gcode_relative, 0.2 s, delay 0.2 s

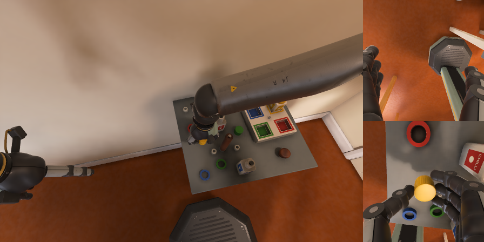R 494 -22 70, 0 0 -100, 23 -97 0, 29, tips 0 -22 144, 23 19 146, 0 25 147, -23 19 146. L 411 381 277, 0 0 -100, 0 -100 0, 126, tips 0 76 145, 23 -74 147, 0 -74 147, -23 -74 147. Base. Camera 295 65 707, 41 -4 -91, -22 -97 -6

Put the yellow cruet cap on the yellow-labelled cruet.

T1 G91 G1 X8.2 Y-37.8 Z28.1 A0.1 B-0.2 C0.9 S13.7
